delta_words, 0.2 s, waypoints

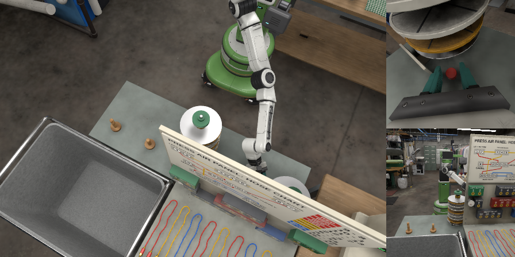R 336 1527 293, 28 62 -74, -94 0 -35, 42. Base. Camera 1548, -1 93 37, 100 1 0

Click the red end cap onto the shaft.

R right 0 tipaway 0 close 40 B500500500
